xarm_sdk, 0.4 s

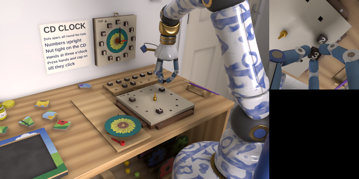R 458 -46 95, 1 2 -100, 17 -99 -1, 19, tips 0 -15 146, 16 9 146, -16 9 146. Base. Camera -166 559 489, 71 -53 -46, -58 -81 3
arm.set_servo_cartesian([458.2, -45.6, 95.3, -179.2, -0.6, 9.8])
arm.set_gripper_position(111)
arm.move_thumb(0.0, -15.3, 145.6)
arm.move_index(16.0, 8.7, 146.1)
arm.move_middle(-16.1, 8.6, 146.0)
base.move(0.0, 0.0, 0.0)

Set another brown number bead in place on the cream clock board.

arm.set_servo_cartesian([427.6, -72.6, 77.4, -179.5, -0.3, 0.5])
arm.set_gripper_position(21)
arm.move_thumb(0.0, -13.8, 145.0)
arm.move_index(10.7, 6.8, 144.0)
arm.move_middle(-10.7, 7.1, 143.9)
base.move(0.0, 0.1, 0.0)
